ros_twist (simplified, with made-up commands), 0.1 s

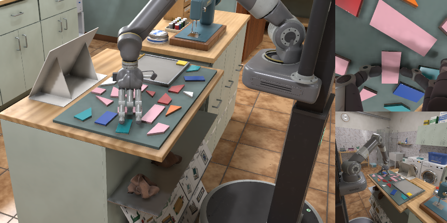R 527 358 24, -3 3 -100, -55 83 4, 44, tips 0 -35 158, 30 124 157, 0 32 161, -30 125 157. Base. Camera -215 1496 756, 40 -78 -48, -88 -48 5

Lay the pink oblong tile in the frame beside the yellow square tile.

twist: {linear: {x: 0.002, y: -0.004, z: -0.005}, angular: {x: 0.00, y: 0.00, z: 0.00}}
gripper: {position: 0.044}
thumb: {thumb_x: 0.000, thumb_y: 0.000, thumb_z: 0.000}
index: {index_x: 0.000, index_y: 0.000, index_z: 0.000}
middle: {middle_x: 0.000, middle_y: 0.000, middle_z: 0.000}
ring: {ring_x: 0.000, ring_y: 0.000, ring_z: 0.000}
cmd_vel: {linear: {x: 0.000, y: 0.000}, angular: {z: 0.00}}
